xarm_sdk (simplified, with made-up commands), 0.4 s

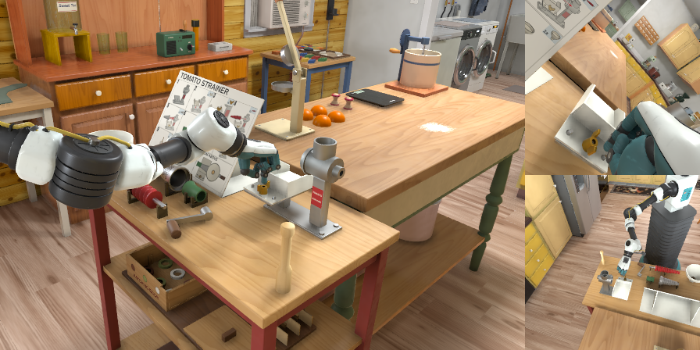R 421 -747 121, 10 -28 -95, 73 -64 26, 0, tips 21 44 80, 17 48 124, 6 43 75, -10 40 66, -22 39 60. Base. Camera -589 -836 620, 90 8 -43, 11 -99 4
arm.set_servo_cartesian([421.0, -747.4, 120.8, 164.6, 8.0, 46.6])
arm.set_gripper_position(0)
arm.move_thumb(21.0, 44.0, 80.2)
arm.move_index(17.2, 47.7, 124.3)
arm.move_middle(6.3, 43.4, 74.7)
arm.move_ring(-10.2, 40.1, 66.3)
arm.move_little(-22.1, 38.7, 59.5)
base.move(0.0, 0.0, 0.0)

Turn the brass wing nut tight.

arm.set_servo_cartesian([416.6, -749.0, 102.1, 165.0, 7.8, 54.3])
arm.move_thumb(21.0, 44.1, 80.1)
arm.move_index(17.4, 47.6, 124.5)
arm.move_middle(6.3, 43.4, 74.6)
arm.move_ring(-10.1, 40.3, 66.3)
arm.move_little(-22.0, 38.7, 59.4)
